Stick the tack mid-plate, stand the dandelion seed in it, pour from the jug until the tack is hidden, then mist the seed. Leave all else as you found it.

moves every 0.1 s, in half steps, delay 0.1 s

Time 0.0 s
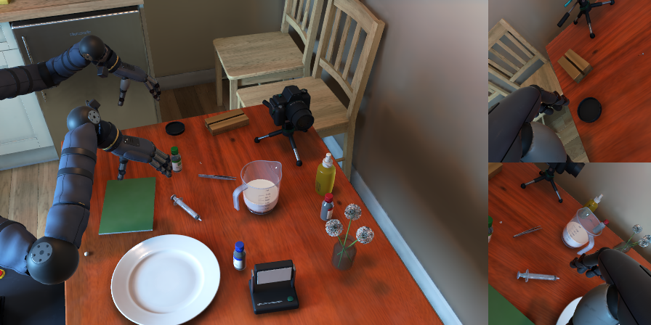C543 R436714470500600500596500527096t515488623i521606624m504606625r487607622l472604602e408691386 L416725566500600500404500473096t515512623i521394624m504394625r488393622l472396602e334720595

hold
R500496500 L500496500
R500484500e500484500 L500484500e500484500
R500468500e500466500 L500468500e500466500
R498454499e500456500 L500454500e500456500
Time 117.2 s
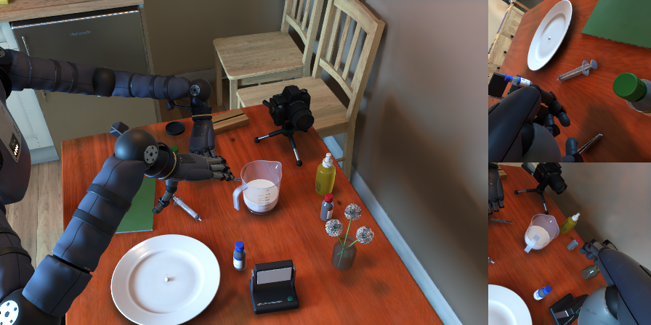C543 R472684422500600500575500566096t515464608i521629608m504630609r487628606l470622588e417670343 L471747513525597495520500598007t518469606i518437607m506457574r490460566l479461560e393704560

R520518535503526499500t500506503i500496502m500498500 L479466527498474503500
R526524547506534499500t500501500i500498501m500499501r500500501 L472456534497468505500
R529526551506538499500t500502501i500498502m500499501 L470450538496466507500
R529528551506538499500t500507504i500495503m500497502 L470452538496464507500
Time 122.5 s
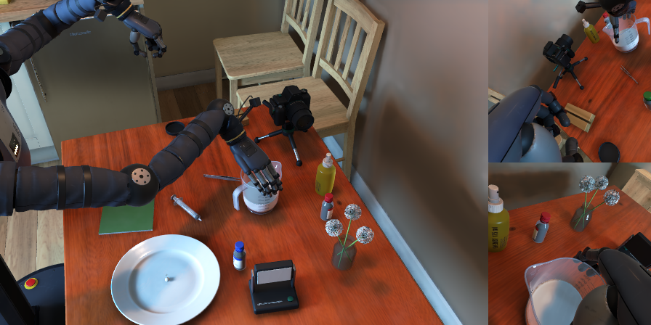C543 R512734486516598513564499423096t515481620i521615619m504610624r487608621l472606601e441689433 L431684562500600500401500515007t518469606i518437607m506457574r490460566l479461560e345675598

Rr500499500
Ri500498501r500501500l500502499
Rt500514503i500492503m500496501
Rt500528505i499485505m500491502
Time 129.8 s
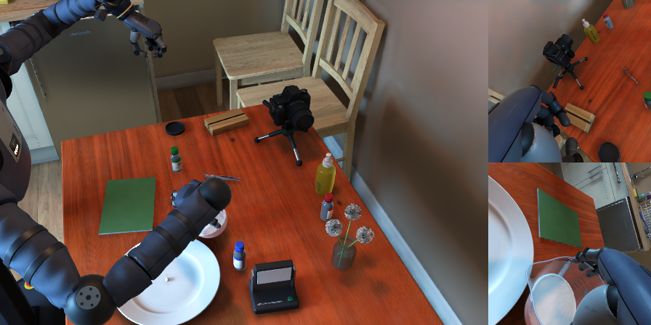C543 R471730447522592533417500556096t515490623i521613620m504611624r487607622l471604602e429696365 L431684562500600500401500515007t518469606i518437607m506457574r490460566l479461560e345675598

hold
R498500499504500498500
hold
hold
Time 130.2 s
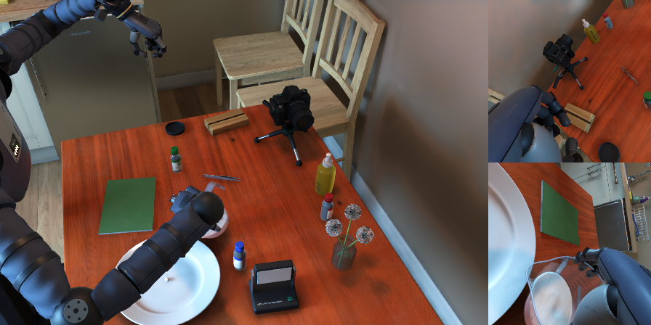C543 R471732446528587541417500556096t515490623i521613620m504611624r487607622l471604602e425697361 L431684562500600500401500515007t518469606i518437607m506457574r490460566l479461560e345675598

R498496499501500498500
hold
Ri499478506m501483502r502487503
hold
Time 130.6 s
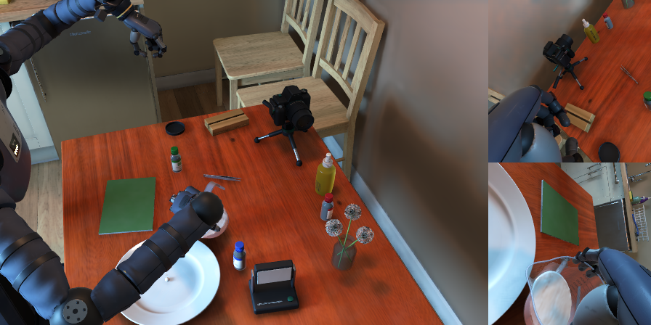C543 R470732446528587541417500556096t515490623i521613620m504611624r487607622l471604602e425697361 L431684562500600500401500515007t518469606i518437607m506457574r490460566l479461560e345675598

hold
hold
hold
hold
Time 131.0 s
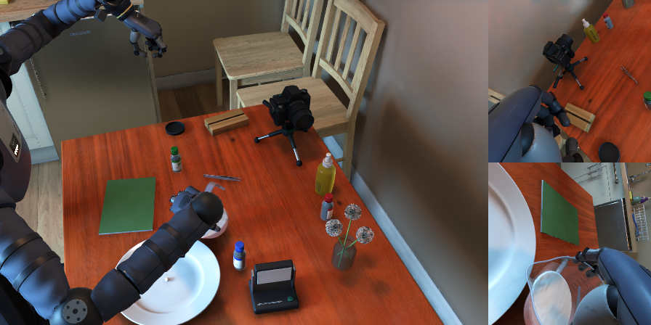C543 R471732446528587541417500556096t515489623i522613620m505611624r487607622l471604602e425697361 L431684562500600500401500515007t518469606i518437607m506457574r490460566l479461560e345675598

hold
hold
hold
hold
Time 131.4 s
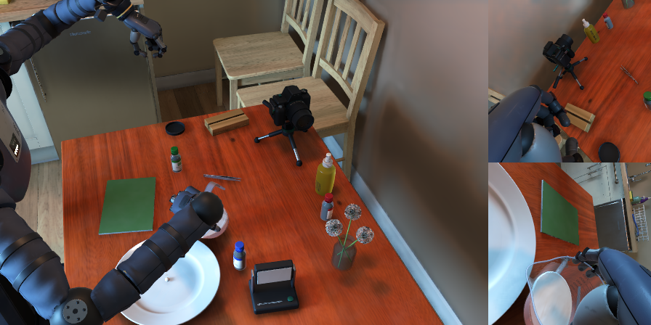C543 R471732446528587541417500556096t515489623i522613620m505611624r487607622l471604602e425697361 L431684562500600500401500515007t518469606i518437607m506457574r490460566l479461560e345675598

hold
hold
hold
hold
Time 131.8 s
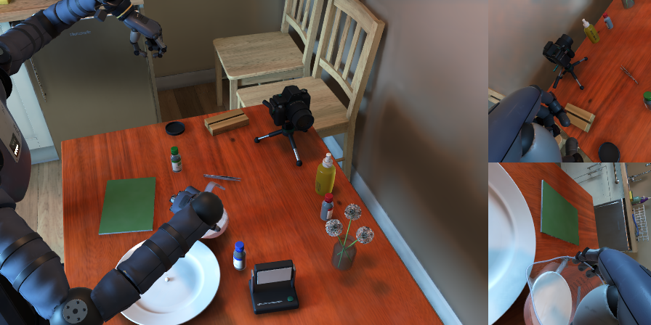C543 R471732446528587541417500556096t515489623i522613620m505611624r487607622l471604602e425697361 L431684562500600500401500515007t518469606i518437607m506457574r490460566l479461560e345675598

hold
hold
R498502499508500496500
R498506496514500490500
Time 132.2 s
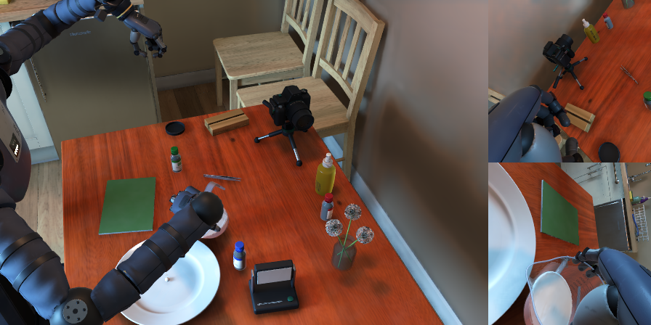C543 R471732446528587541417500556096t515489623i522613620m505611624r487607622l471604602e425697361 L431684562500600500401500515007t518469606i518437607m506457574r490460566l479461560e345675598

R496506492517500490500t496526502i498477506m500483502r503487502
R494504491517500490500
R494504494514500490500
R495502497510500492500
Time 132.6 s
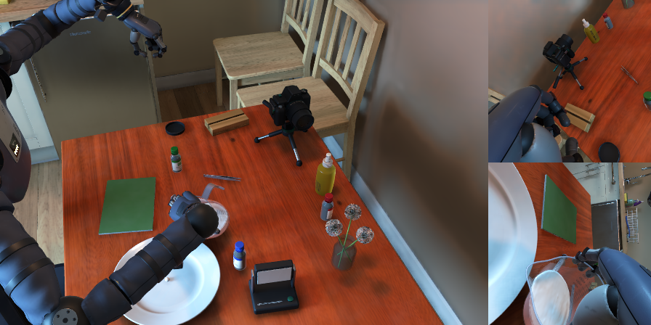C543 R470734445534580550417500556096t516489623i522612620m505610624r488606622l471604602e420699356 L431684562500600500401500515007t518469606i518437607m506457574r490460566l479461560e345675598

R496502495506500494500
R498502496508500496500
R498502496509500494500
R496502495509500494500
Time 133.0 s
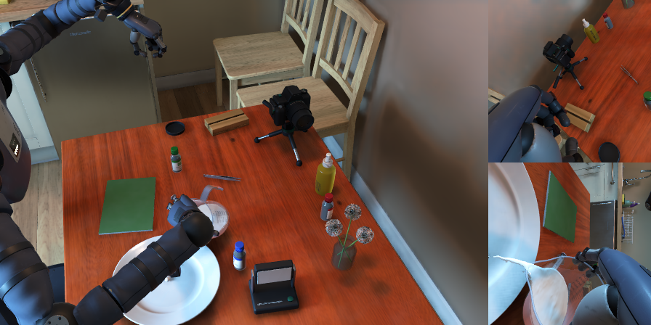C543 R470735445537576554417500556096t517489623i521612620m505610624r488606622l471604602e417700354 L431684562500600500401500515007t518469606i518437607m506457574r490460566l479461560e345675598

R495504497508500496500
R495504497506500494500
R496502495507500493500
R498502496509500494500
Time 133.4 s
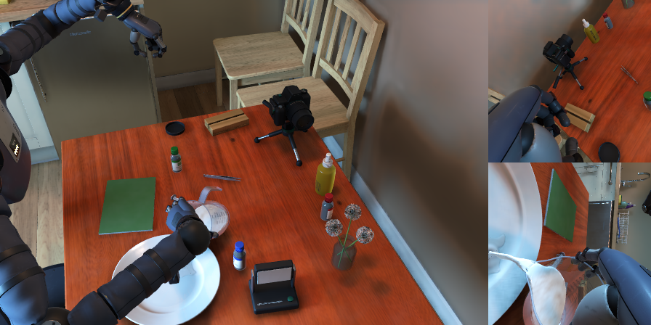C543 R469736444539571558417500556096t517489623i521612620m505610624r488606622l471604602e415701352 L431684562500600500401500515007t518469606i518437607m506457574r490460566l479461560e345675598

R495504497508500496500
R498502496508500496500t493527502i499478506
R496500495509500494500
R495500497509500494500
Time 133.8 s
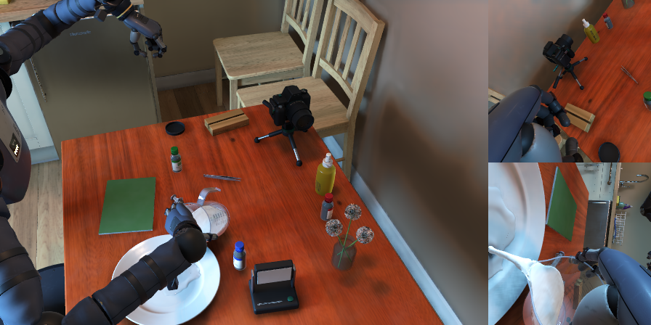C543 R469736444542567562417500556096t517489623i522612620m505610624r488606622l471604602e412701351 L431684562500600500401500515007t518469606i518437607m506457574r490460566l479461560e345675598

R495502497506500494500
R498502496506500494500
R496502495509500494500
R496502495509500494500
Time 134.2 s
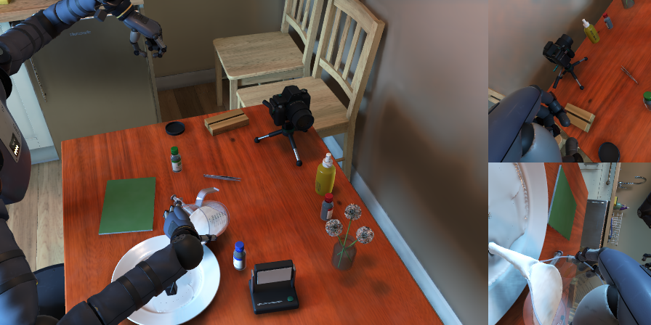C543 R468737443544562565417500556096t516489623i522612620m505610624r488606622l471604602e410702349 L431684562500600500401500515007t518469606i518437607m506457574r490460566l479461560e345675598

R496500495508500496500
R496500495508500496500
R496502495506500494500
R497502498506500494500
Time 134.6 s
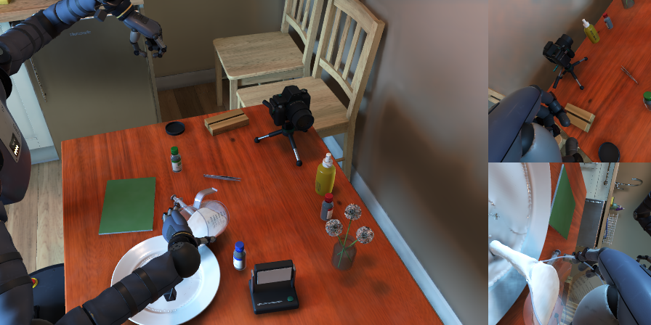C543 R468737442546557568417500556096t516489623i522612620m505610624r488606622l471604602e407703348 L431684562500600500401500515007t518469606i518437607m506457574r490460566l479461560e345675598

R497502498509500494500
R496500495509500494500
R496498495508500496500e493496493
R495498497506500494500
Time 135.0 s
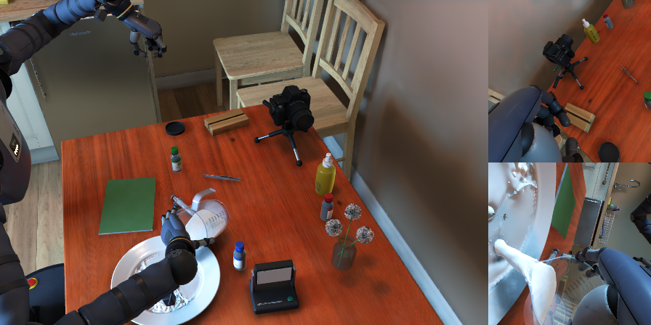C543 R467738441548551571417500556096t516489623i522612620m505610624r488606622l471604602e405704347 L431684562500600500401500515007t518469606i518437607m506457574r490460566l479461560e345675598

R498498496506500494500
R498498496506500494500
hold
hold
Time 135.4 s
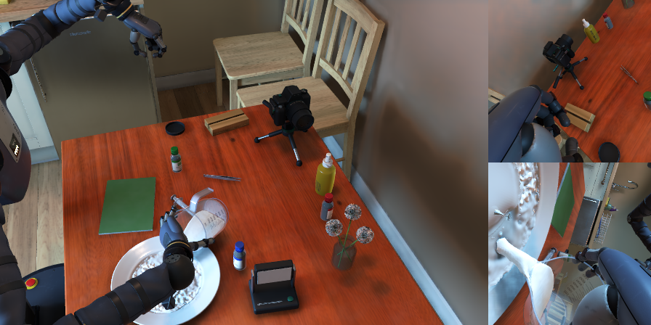C543 R467737441550546573417500556096t516489623i522612620m505610624r488606622l471604602e403704346 L431684562500600500401500515007t518469606i518437607m506457574r490460566l479461560e345675598

hold
hold
hold
hold
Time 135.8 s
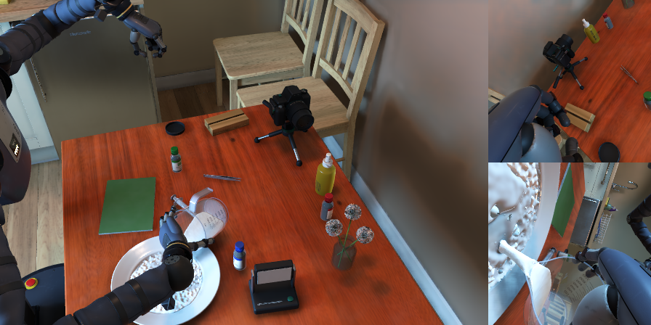C543 R467737441550546573417500556096t516489623i522612620m505610624r488606622l471604602e403704346 L431684562500600500401500515007t518469606i518437607m506457574r490460566l479461560e345675598

hold
hold
hold
hold
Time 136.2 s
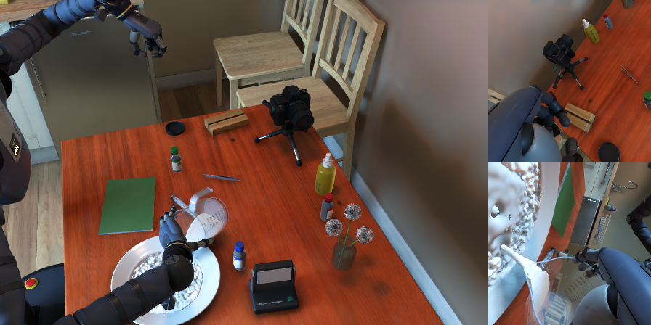C543 R467737441550546573417500556096t516489623i522612620m505610624r488606622l471604602e403704346 L431684562500600500401500515007t518469606i518437607m506457574r490460566l479461560e345675598

hold
hold
hold
hold
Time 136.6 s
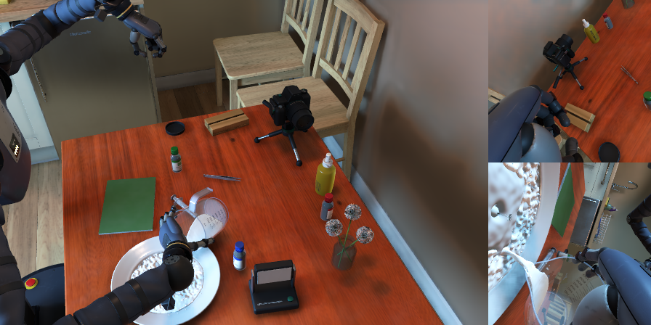C543 R467737441550546573417500556096t516489623i522612620m505610624r488606622l471604602e403704346 L431684562500600500401500515007t518469606i518437607m506457574r490460566l479461560e345675598

hold
hold
hold
hold
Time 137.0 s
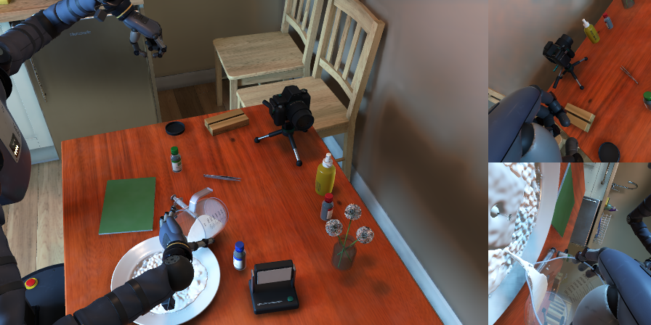C543 R467737441550546573417500556096t516489623i522612620m505610624r488606622l471604602e403704346 L431684562500600500401500515007t518469606i518437607m506457574r490460566l479461560e345675598

hold
hold
hold
hold
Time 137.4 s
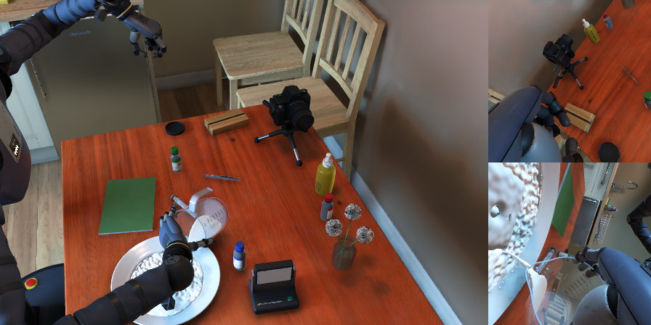C543 R467737441550546573417500556096t516489623i522612620m505610624r488606622l471604602e403704346 L431684562500600500401500515007t518469606i518437607m506457574r490460566l479461560e345675598

hold
hold
hold
hold
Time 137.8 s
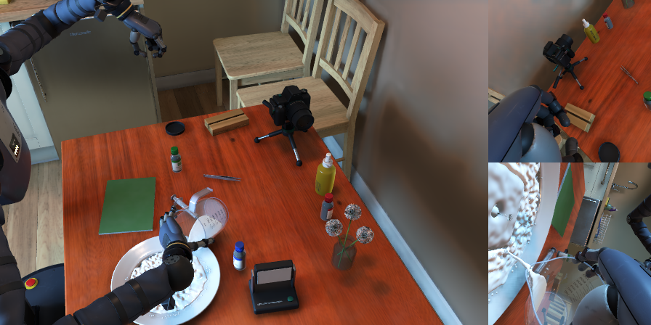C543 R467737441550546573417500556096t516489623i522612620m505610624r488606622l471604602e403704346 L431684562500600500401500515007t518469606i518437607m506457574r490460566l479461560e345675598

hold
hold
hold
hold
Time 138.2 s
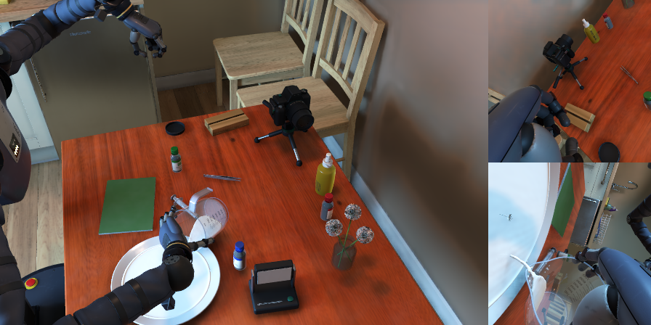C543 R467737441550546573417500556096t516489623i522612620m505610624r488606622l471604602e403704346 L431684562500600500401500515007t518469606i518437607m506457574r490460566l479461560e345675598

hold
hold
hold
hold
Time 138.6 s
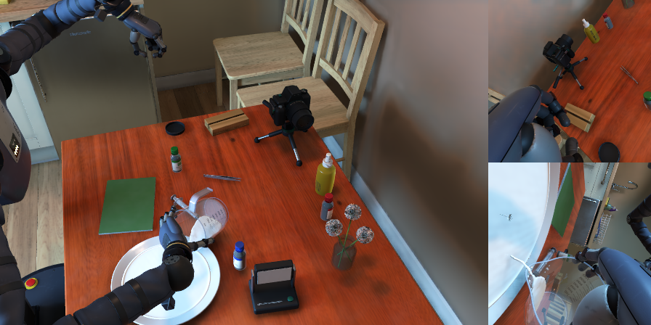C543 R467737441550546573417500556096t516489623i522612620m505610624r488606622l471604602e403704346 L431684562500600500401500515007t518469606i518437607m506457574r490460566l479461560e345675598

hold
hold
hold
hold
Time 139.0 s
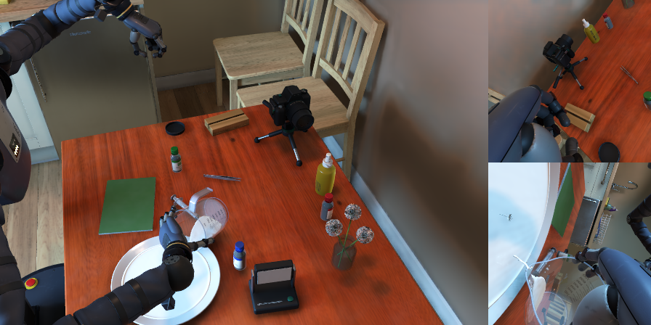C543 R467737441550546573417500556096t516489623i522612620m505610624r488606622l471604602e403704346 L431684562500600500401500515007t518469606i518437607m506457574r490460566l479461560e345675598

hold
hold
hold
hold
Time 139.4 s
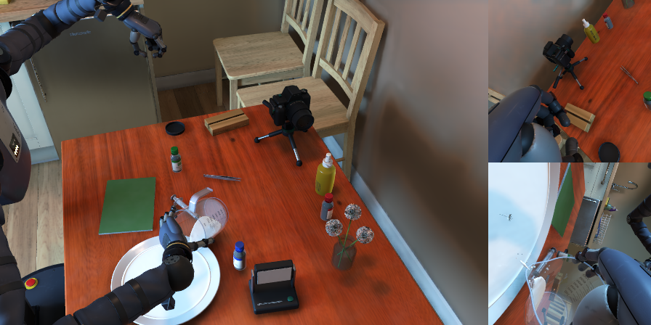C543 R467737441550546573417500556096t516489623i522612620m505610624r488606622l471604602e403704346 L431684562500600500401500515007t518469606i518437607m506457574r490460566l479461560e345675598

hold
R501496503494500506500t495527502m500484502
R504494508486500510500
R508488513480500515500
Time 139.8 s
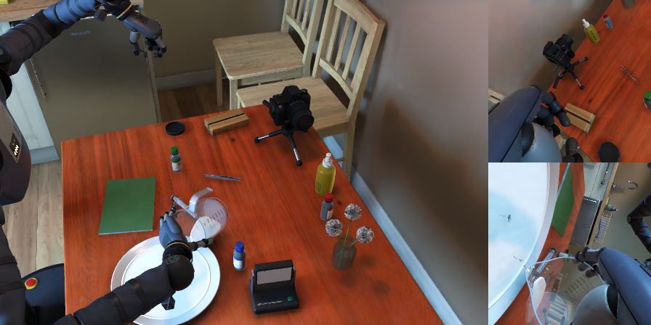C543 R467737441550548572417500556096t516489623i522612620m505611624r488607622l471604602e403703346 L431684562500600500401500515007t518469606i518437607m506457574r490460566l479461560e345675598

R510486517472500520500
R512486518468500522500
R512486518470500523500
R512482515470500523500
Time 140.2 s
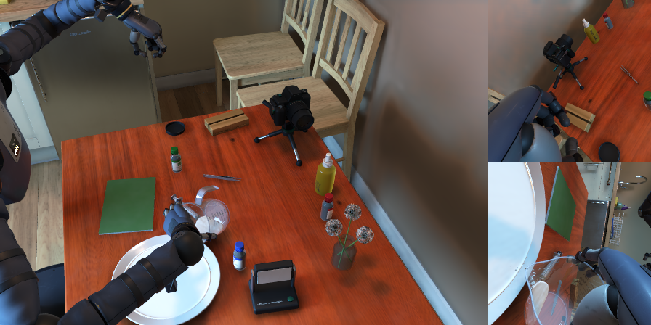C543 R469736444542567561417500556096t516489623i522612620m504611624r488607622l471604602e413700350 L431684562500600500401500515007t518469606i518437607m506457574r490460566l479461560e345675598

R512480515468500522500
R510478514469500520500
R509476516469500520500
R508474513468500522500
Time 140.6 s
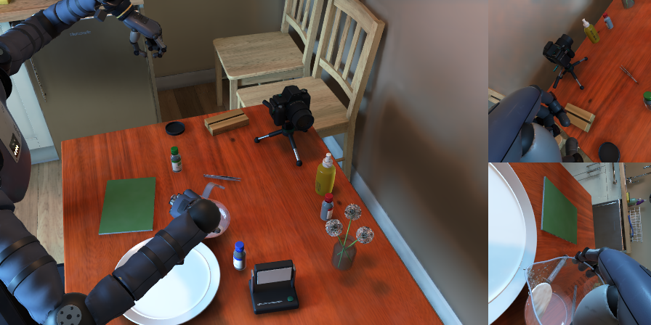C543 R471732446529585543417500556096t516489623i522612620m504611624r488607622l471604602e424698360 L431684562500600500401500515007t518469606i518437607m506457574r490460566l479461560e345675598

R507474512468500522500
R507476512470500523500
R506478509470500523500
R504480508469502520500
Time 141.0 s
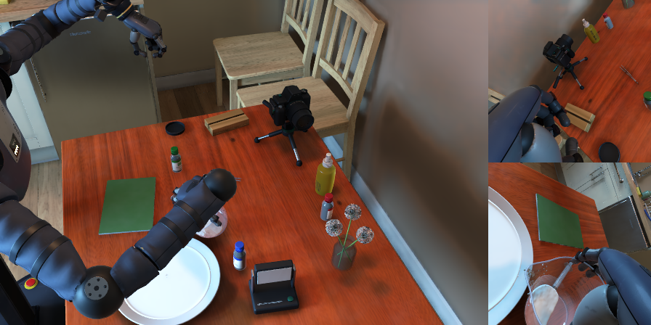C543 R472728448514597522417500556096t516489623i522612620m504611624r488607622l471604602e434693372 L431684562500600500401500515007t518469606i518437607m506457574r490460566l479461560e345675598

R506482506470504519500
R504480505476508518500
R503478502483516515500
R503476499489524509500
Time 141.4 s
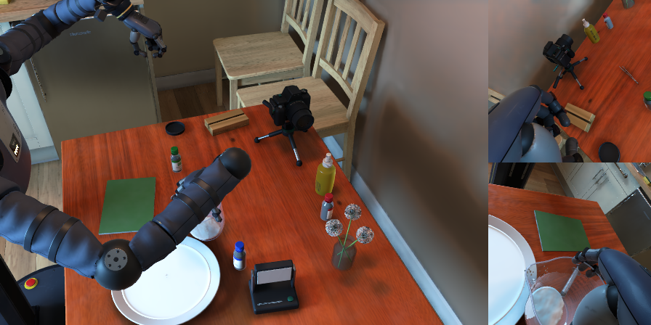C543 R472724449500600500419500559096t515489623i522612620m504611624r488607622l471604602e441689382 L431684562500600500401500515007t518469606i518437607m506457574r490460566l479461560e345675598

R504474498495530504500e498486484
R504472498499536502500e493486471
R504472498500538500500
R504472498500538500500
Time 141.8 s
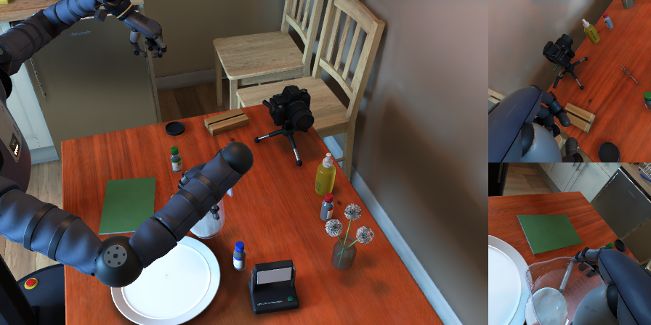C543 R473718448495600495434500575096t515489623i522612620m504611624r488607622l471604602e441686380 L431684562500600500401500515007t518469606i518437607m506457574r490460566l479461560e345675598

R506474499501538498500
R506478502501538498500
R508480503500538500500t496527502
R511482505500538500500
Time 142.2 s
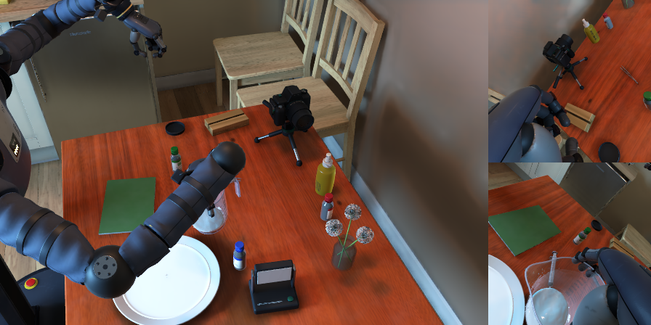C543 R474713448494600497458500591096t515489623i522612620m504611624r488607622l471604602e439685374 L431684562500600500401500515007t518469606i518437607m506457574r490460566l479461560e345675598

R513486506500538500500
R513492509502538501500
R515494510503538499500
R518496512501538498500
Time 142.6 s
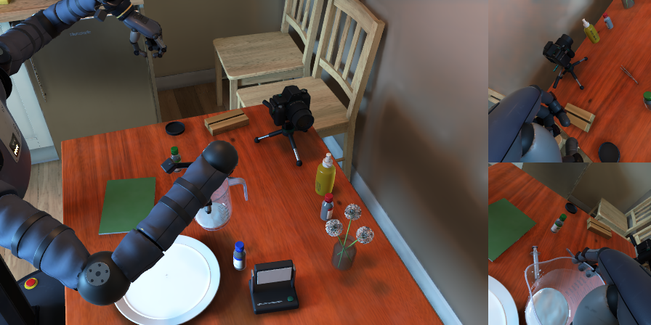C543 R477710450493600499485500599096t515489623i522612620m504611624r488607622l471604602e437684371 L431684562500600500401500515007t518469606i518437607m506457574r490460566l479461560e345675598

R517498514500538500500
R518502517500538500500
R519502515500538500500e499492494
R519502515500538500500
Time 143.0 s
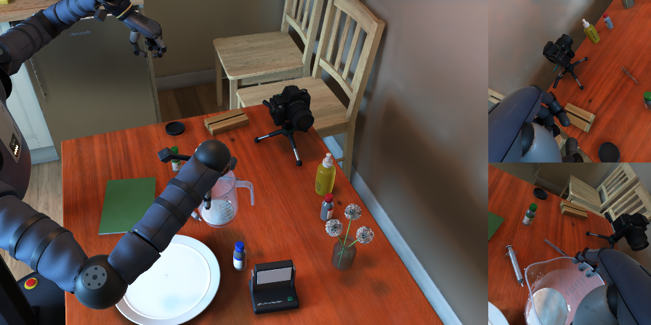C543 R481710453493600501514500599096t515489623i522612620m504611624r488607622l471604602e436685369 L431684562500600500401500515007t518469606i518437607m506457574r490460566l479461560e345675598

R519500515501538498500
R519502515499536497500
R519502515498536499500
R520502516500538500500
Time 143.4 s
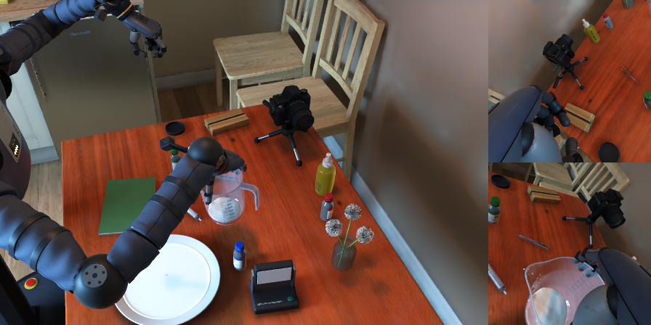C543 R485711456494600503541500591096t515489623i522612620m504611624r488607622l471604602e437684369 L431684562500600500401500515007t518469606i518437607m506457574r490460566l479461560e345675598

R519502515501538498500
R519500515501538498500
R519500515500538500500t497527502i497478505
R519502515500538500500
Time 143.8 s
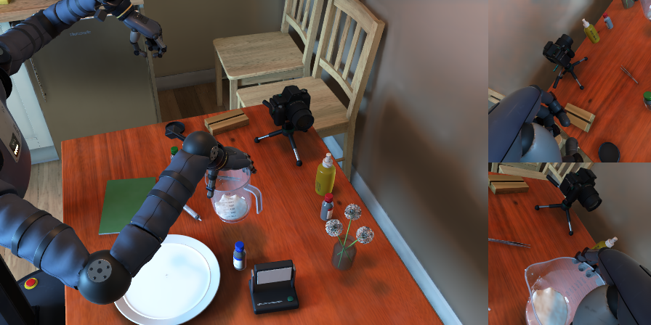C543 R489712460495600505565500576096t515489623i522612620m504611624r488607622l471604602e438684372 L431684562500600500401500515007t518469606i518437607m506457574r490460566l479461560e345675598

R519502515500538500500
R518502517500538500500
R518502517500538500500
R519502515498538499500
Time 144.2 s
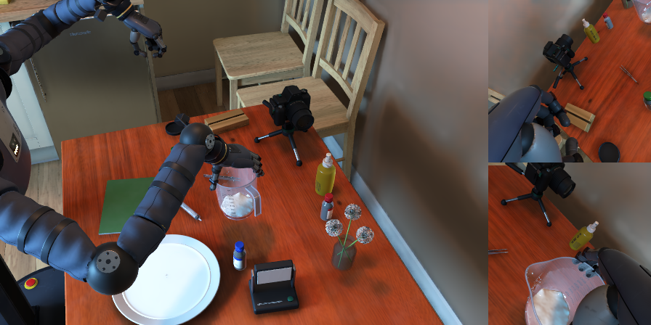C543 R493712463496600506584500554096t516489623i521612620m504611624r488607622l471604602e440684377 L431684562500600500401500515007t518469606i518437607m506457574r490460566l479461560e345675598

R519500515498538499500
R519500518500538500500
R520502516500538500500e515494539
R519502515500538500500
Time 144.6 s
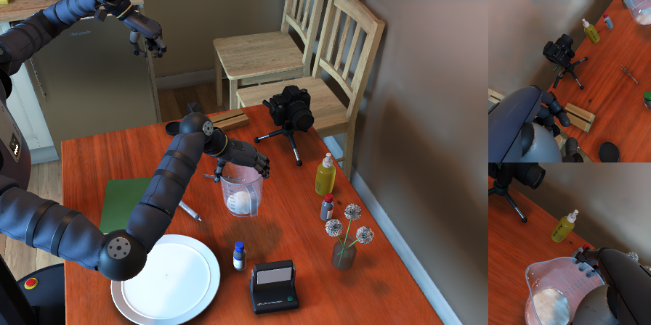C543 R498713467498600507596500528096t516489623i521612620m504611624r488607622l471604602e443685385 L431684562500600500401500515007t518469606i518437607m506457574r490460566l479461560e345675598

R519500515499538497500
R518502517498538499500
R518502517500538500500
R518502517500538500500
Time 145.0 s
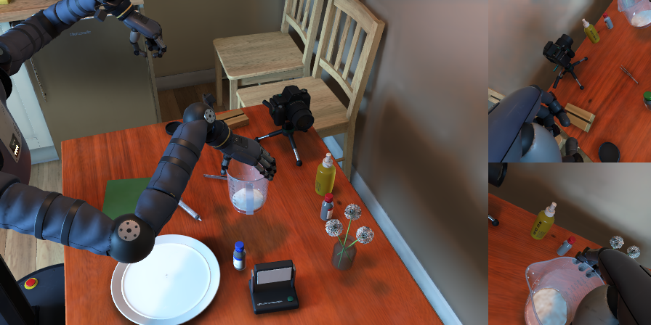C543 R502713470500600507600500500096t516489623i521612620m504611624r488607622l471604602e446684394 L431684562500600500401500515007t518469606i518437607m506457574r490460566l479461560e345675598

R518502517500538500500
R518504517501538498500
R517508518502538497500
R514510522504536498500
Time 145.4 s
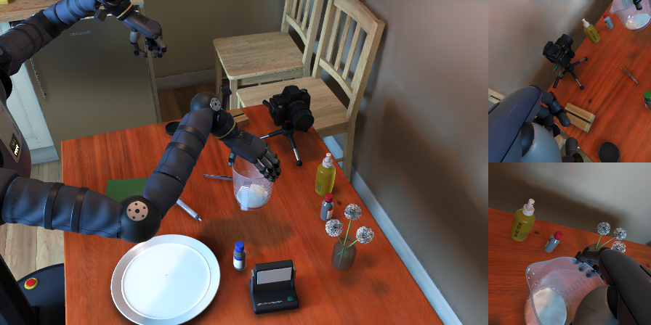C543 R506714474502600508596500471096t516489623i521612620m504611624r488607622l471604602e447683406 L431684562500600500401500515007t518469606i518437607m506457574r490460566l479461560e345675598

R513512523505536496500t495528502i498478506m501484502
R514514526506536494500e496498555
R511518527507536493500e496496555
R511518527507536493500
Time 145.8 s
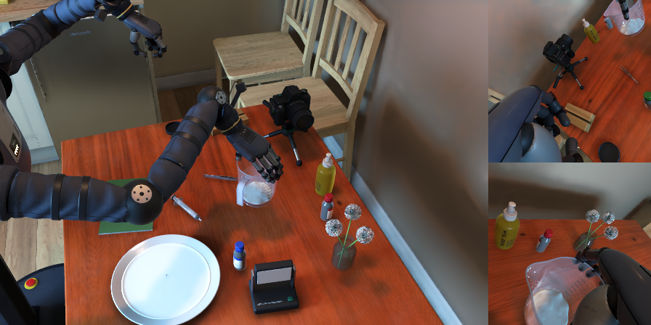C543 R509717479507599510584500446096t516489623i521612620m504611624r488607622l471604602e446684418 L431684562500600500401500515007t518469606i518437607m506457574r490460566l479461560e345675598

R511522527507536493500
R509528523506530494500
R506538516505520496500
R502546508504510498500
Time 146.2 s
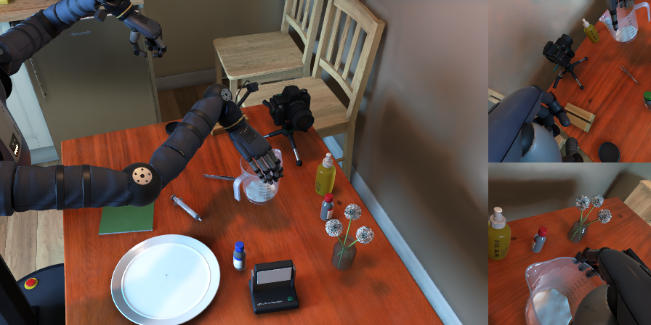C543 R512722485515598513568499426096t516489623i521612620m504611624r488607622l471604602e444684430 L431684562500600500401500515007t518469606i518437607m506457574r490460566l479461560e345675598

R499550502
R500540500
R500526500
R500514500
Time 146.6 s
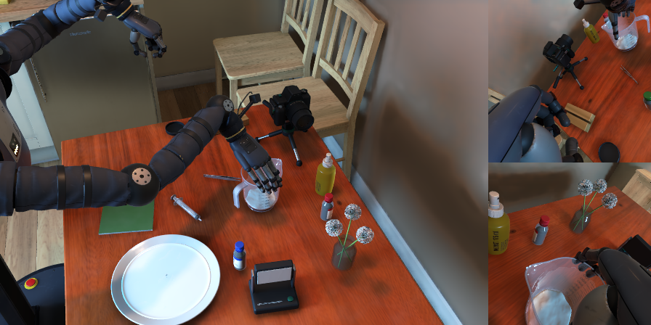C543 R512732486516598514564500423096t515489623i521612620m504611624r488607622l471604602e442688433 L431684562500600500401500515007t518469606i518437607m506457574r490460566l479461560e345675598

R498508499
hold
hold
hold
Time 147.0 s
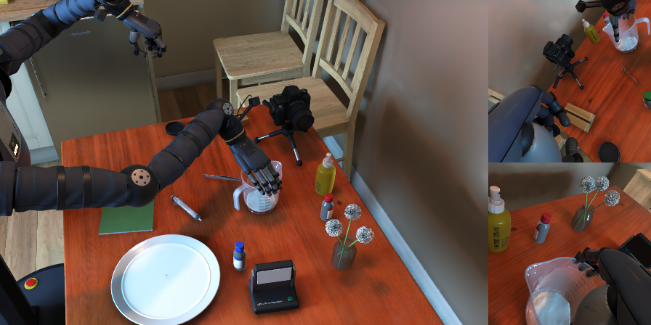C543 R512734486516598514564500424096t515489623i522612620m504611624r488607621l471604602e441689433 L431684562500600500401500515007t518469606i518437607m506457574r490460566l479461560e345675598

hold
Rt497519503i499485505m501489502r501492502
Rt499505501i500496502m500497501r500498501
Rt500499500i500501500m500501500r500501500l500501499
